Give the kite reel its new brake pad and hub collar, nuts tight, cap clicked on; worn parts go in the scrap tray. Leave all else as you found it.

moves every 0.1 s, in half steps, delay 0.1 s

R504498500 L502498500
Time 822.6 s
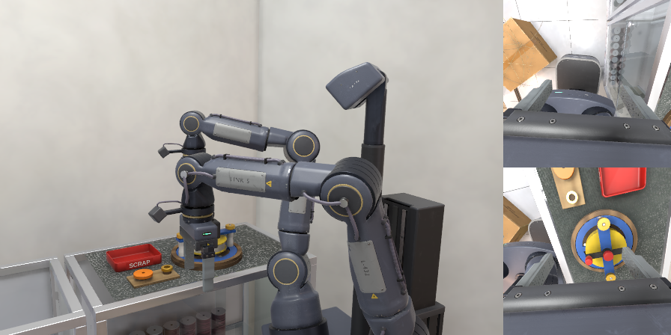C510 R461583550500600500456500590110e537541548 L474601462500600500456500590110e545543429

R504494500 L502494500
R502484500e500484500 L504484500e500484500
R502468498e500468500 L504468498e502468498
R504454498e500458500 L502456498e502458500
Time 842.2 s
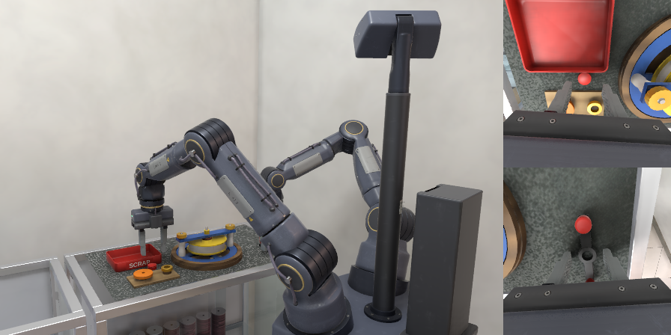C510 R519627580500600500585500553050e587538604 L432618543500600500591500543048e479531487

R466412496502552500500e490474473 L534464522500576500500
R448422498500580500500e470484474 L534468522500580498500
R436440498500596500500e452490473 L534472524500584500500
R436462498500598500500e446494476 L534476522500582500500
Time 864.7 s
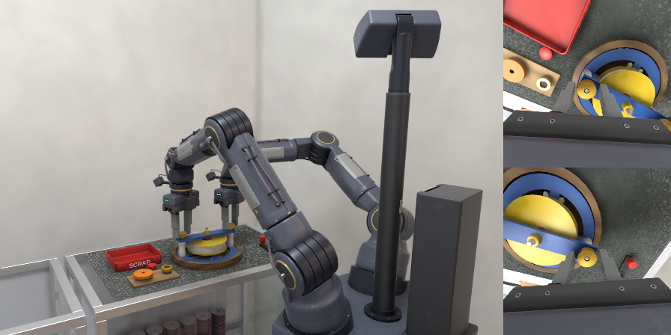C510 R486610579501600500565500576038e561547599 L450610556499600500565500576038e489525493

R502498498500622502500e501480484 L502498500500622500500
R502500498500622502500 L502498500500622500500
R504500500500624500500 L502500500500624500500
R502498500500622500500e499482480 L502500498500622500500
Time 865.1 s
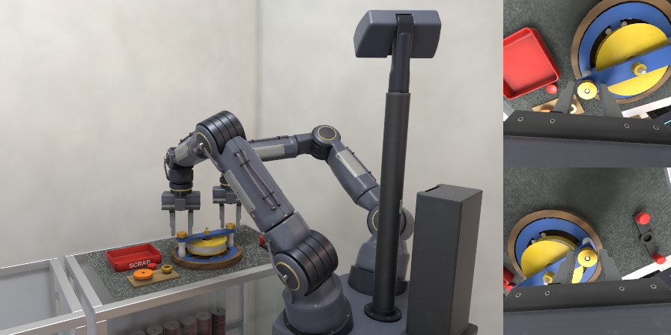C510 R486610579500600500600500497038e562542595 L450610557500600500600500497038e484527490

R502496500500624500500 L502498498500622500500
R502498498500622500500 L504498500500622500500
R502498498500614500462e499484482 L504498500500614500462
R502498500500574500500 L502498498500574500500
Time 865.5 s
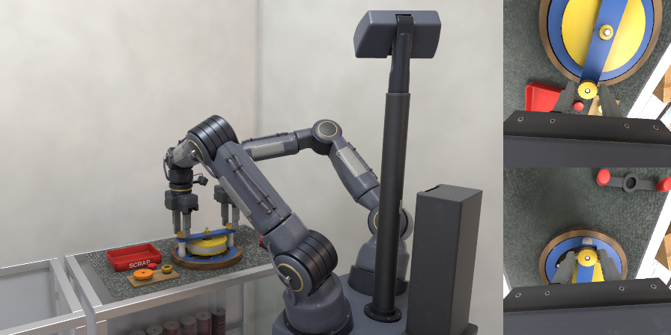C510 R486610579501600500560500420038e562537590 L450610557500600500561500420038e480529487

R502500500500522500500 L502498500500522500500
R502500500500456500500 L502498500500456500500
R504500500500404500500 L502498500500406500500
R504498500500382502500e500522524 L502498500500382502500
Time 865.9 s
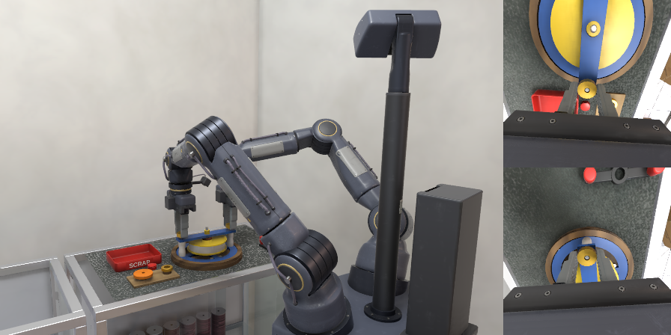C510 R486610579501600500561499421029e562537590 L450610556501600500561500421029e479530487

R504498500500378500500 L502498500500378502500
R504498500500378500500e498526524 L502498500500378500500
R502498500500380500500 L502498500500378500500
R502498500500376500500 L502498500500376500500
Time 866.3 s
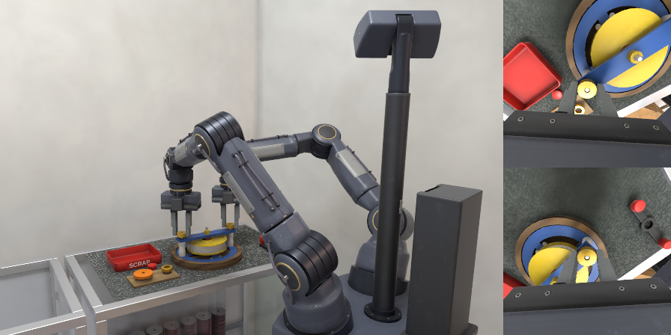C510 R486610579500600500600500498029e562541594 L450610556500600500600500498029e484527489

R502498500500378500500e497526520 L502498500500378500500
R502498498500378500500 L502498500500378500500
R502498498500378500500e495528520 L502498500500378500500
R502498498500378500500 L502498498500380500500
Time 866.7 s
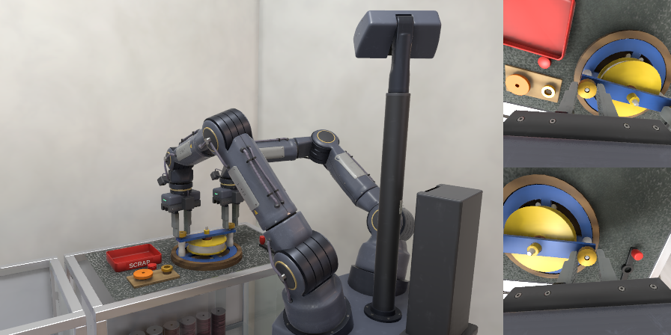C510 R486610579500600501564499577029e561546598 L450610557500600500564500577029e488525492

R502498498500378500500 L504498498500378500500
R502498498500378500500e495528516 L504498498500376500500
R502498498500378500500 L504498498500378500500
R502498498500376500500 L502498500500378500500
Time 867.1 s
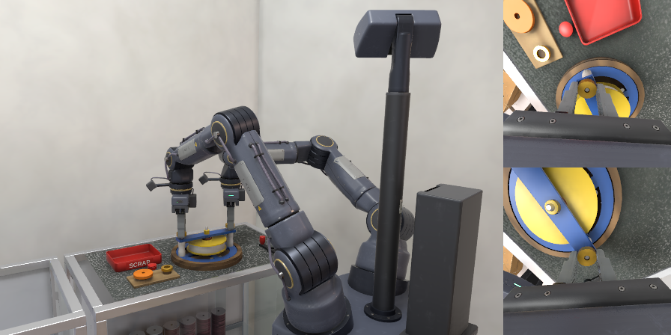C510 R486610579500600500480500598029e561551602 L450610556500600500479500598029e493523496

R502498498500378500500e493528513 L502498500500380500500
R502498496500378500500 L502498500500378500500
R500498498500380500500 L502498500500378500500
R502498496500376500500e493526509 L504498498500376500500e515502521
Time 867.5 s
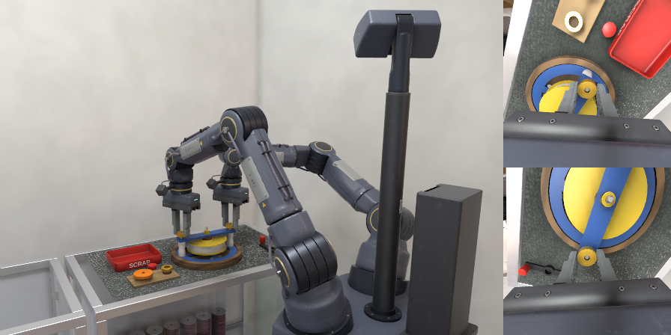C510 R486610579500600500411500546029e560556605 L450609557500600500411500545029e498522500

R502498496500386500510 L504498498500388500510
R502498496500428500509 L502498498500428498509
R502498498500472500500 L502498500500472500500
L502500498500494500500
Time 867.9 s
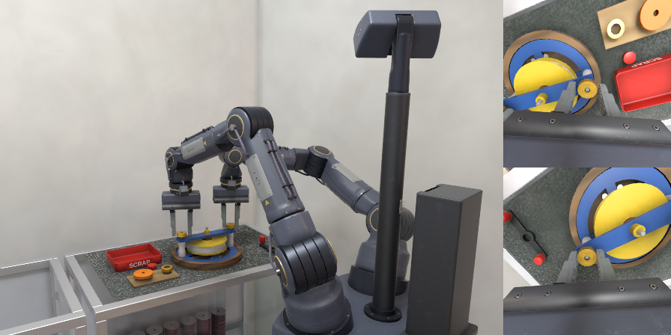C510 R486610579500600500402500482029e559560606 L450609557501600500402501481039e501522503

hold
hold
hold
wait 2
R502498498500550500500e500498498 L502498500500550500500
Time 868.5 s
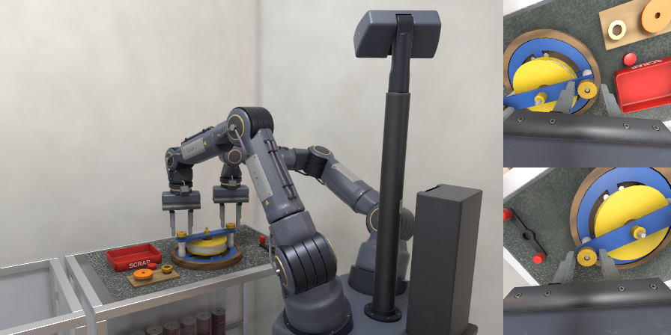C510 R486610579500600500402500481038e559560606 L450610556500600500402500481038e501522504

R502498498500600500500 L502498500500600500500
R500498498500620500500e503482492 L502498498500620500500
R500500498500622500500 L502498498500622500500
R502500500500624500500e503480492 L502498498500624500500
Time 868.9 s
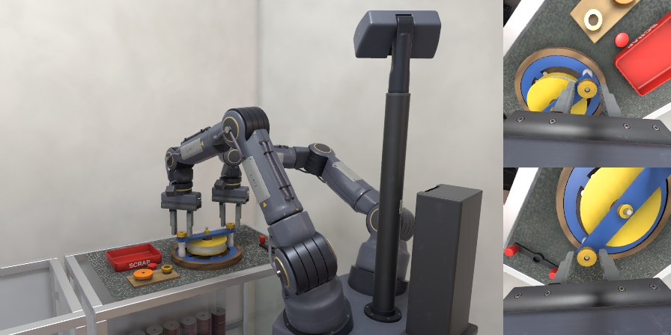C510 R486610579500600500407500536038e559557605 L450610557500600499407501536038e498523501

R502498500500622500500 L502498498502622500500
R502498500500622500500e503480490 L502498498500622500500
R502498498500622502500 L502498498500622500500
R504498498500622500500e503480488 L502498500500622500500
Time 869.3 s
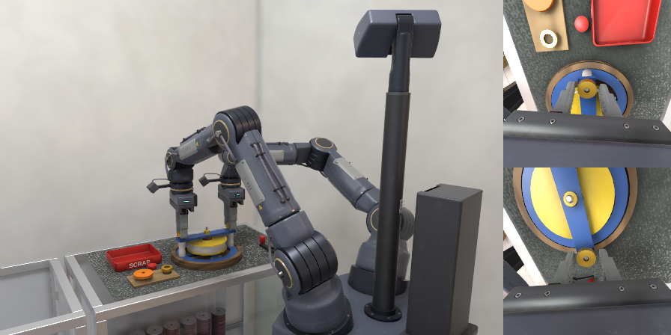C510 R486610579500600500470500596038e560552603 L450609556500600500471500596038e493523496

R502498500500622500500 L502498498500620500500
R502498500500624500500 L502500498500622500500
R502498500500624500500e501480484 L502500498500624500500
R502498498500620500500 L502498500500622500500
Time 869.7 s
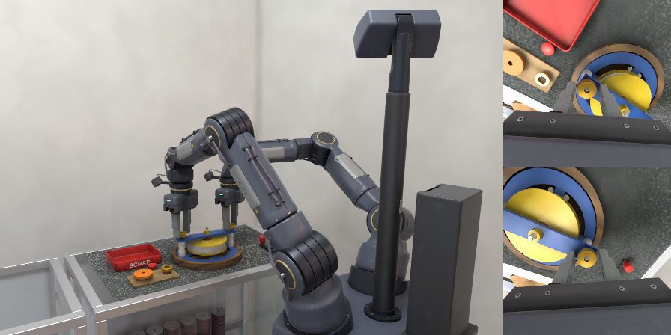C510 R486610579500600500557500582038e561547599 L450609556500600500556500583038e489525492

R502500498500620500500e501482484 L502498500500620500500
R502498498500622500500 L502498500500620500500
R502498500500624502500e501480482 L502500498500624500500
R502498500500624502500 L502500498500624500500
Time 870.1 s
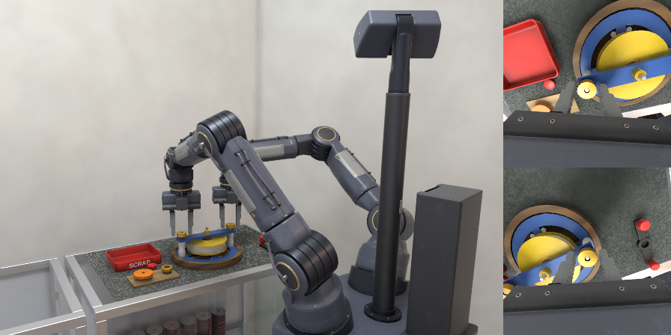C510 R486610579501600500600499508038e561542595 L450609557500600500600500509038e484527489

R504500500500622500500 L502498500500622500500
R504498498500620500500e499482480 L502498500500622500500
R502498500500616500462 L502498500500616500462
R502498500500576500500 L502498500502574500500
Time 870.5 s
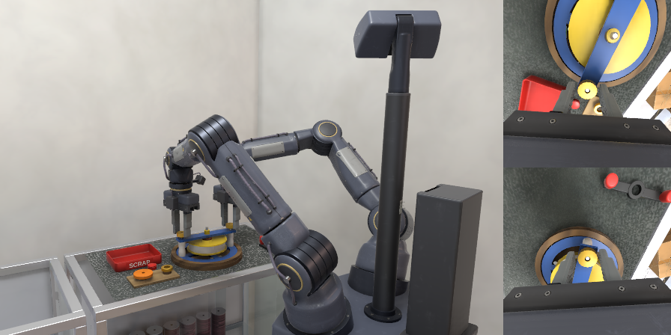C510 R486610579500600500569500427038e562537591 L450609556500600500569500427038e480529487

R502498498500520500500 L502498498502520500500
R502498498500456500500 L502498498500456502500
R502498500500404500500e498522522 L502498500500406502500
R502498500500380500500 L502498500500380500500
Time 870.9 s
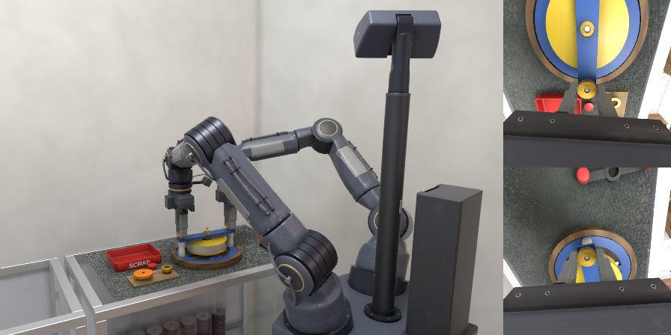C510 R486610579501600500552499415029e562536589 L450609556500600500553500415028e479530486

R502498500500378500500 L502498500500376500500
R502498500500376500500e498524524 L502498500500376500500
R504498498500376500500 L504498500500378500500
R504498498500378500500e498526522 L504498500500378500500
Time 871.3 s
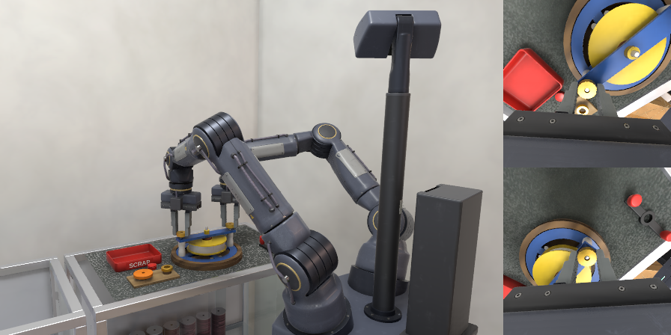C510 R486610579501600500599499487029e562541594 L450609556500600500599500488028e484527489

R502498498500378500500 L504498498500378500500
R502498498500376500500e495528520 L502498498500376500500
R502498498500378500500 L502498500500378500500
R502498498500378500500 L502498500500376500500
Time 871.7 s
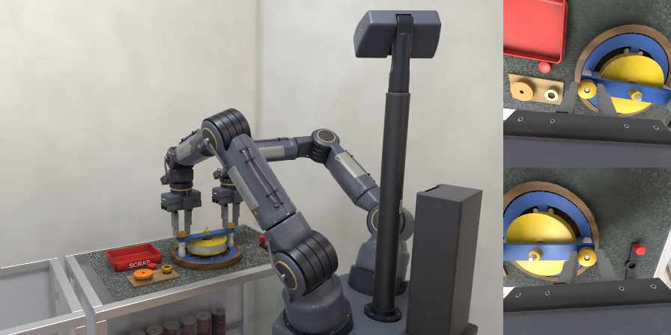C510 R486610579500600501572499569029e561546599 L450609556499600500572500569028e488525492

R502498500500378500500e495528516 L502498500500380500500
R502498498500374500500 L504498500500376500500
R502498498500378500500e493528515 L504498500500378500500
R502498498500376500500 L504498498500376500500
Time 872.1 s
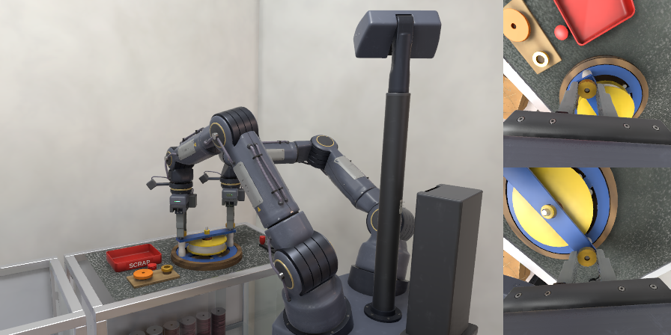C510 R486609579500600500491500600029e561551602 L450609556500600500491500600028e492524496

R502498498500378500500e493528513 L504498498500378500500
R502500498500378500500 L504498500500378500500
R502500498500376500500 L502498500500376500500
R500498500500378500500e493526509 L502498500500378500500
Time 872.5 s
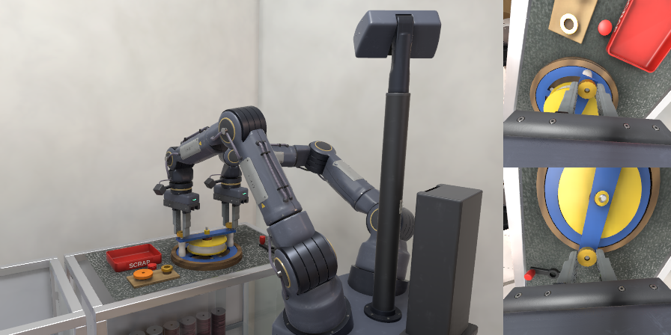C510 R486609579500600500416500555029e560556605 L450609556500600499416500555028e497523500

R502496500500384500500 L502498500500384500500
R502490498500426500500 L502490500500426500500
R502482498 L502482500
R502478498 L502476500
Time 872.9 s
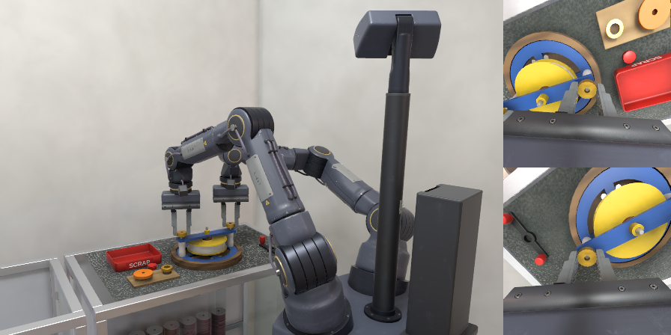C510 R486609579500600500402500483029e559560606 L450609556501600499402501482028e502523504

R502478498 L502478498
R502486500 L502486498
R502494500 L502494498
hold
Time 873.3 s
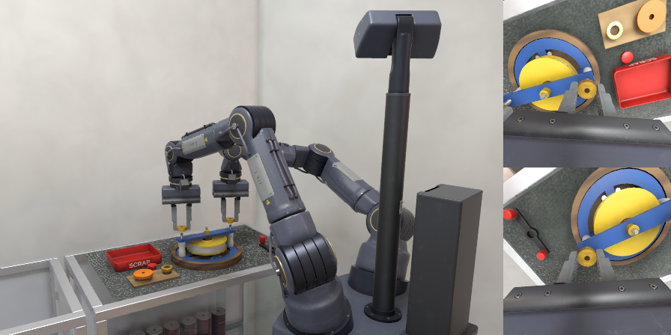C510 R486605579500600500402500481029e559558605 L450605556501600500402501481028e502522503

hold
R508488497500518500500e502500502 L505488492500518502500
R514480495500540500500 L509482485502540502500
R522486492500568500500 L514490475502570500500
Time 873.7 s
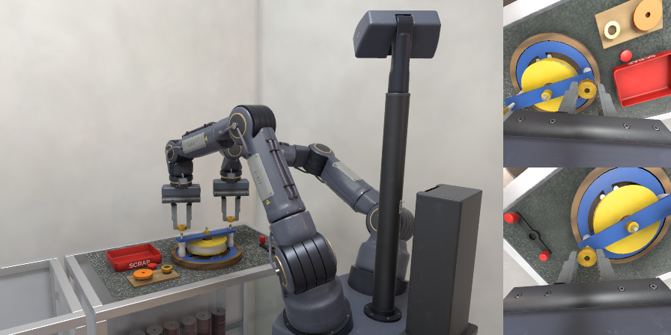C510 R486604579500600500401500490029e559558605 L451603556500600500401500490028e502521502

R525500488500592500500e522480502 L518508465500594500500
R529514488500606500500e524482504 L519520463500606500500
R531520488500612500500e526480502 L519524463500612500500
R531524490500610500500e528476500 L519528461500612500500
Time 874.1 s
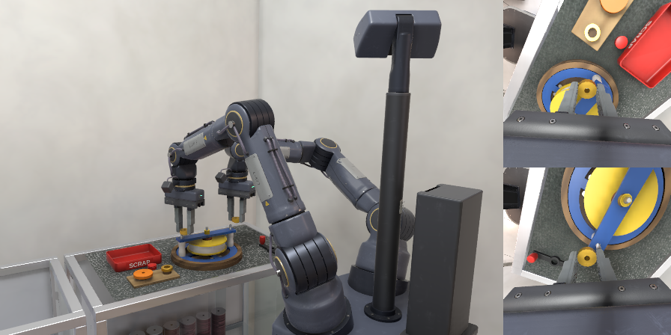C510 R492605577500600500416500555029e564553605 L454606549500600500417500555028e501518493

R531526490500610500500e526476498 L519532461500612500500
R531528488500612500500e524476496 L521534460500612500500
R529528488500610500500e522476494 L521534462500610500500
R531530488500612500500e522474492 L519534463500612500500
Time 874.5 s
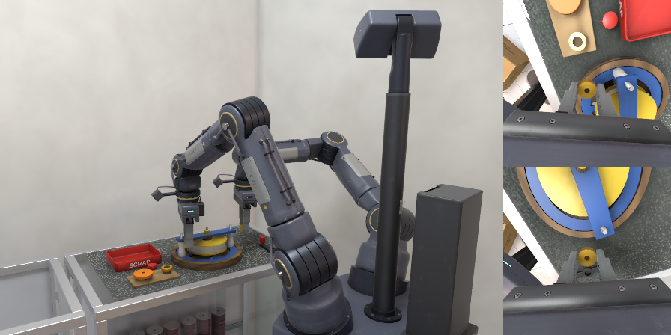C510 R498611575500600501482499598029e569548605 L458613541500600500483500599028e498518485

R531532488498612500500e519474491 L519534461500612500500
R531534488498612500500e517476489 L521532460500610500500
R529536490500606500500e513478487 L520532465500604500500
R524540492500584500500e505486492 L514528473500582500500
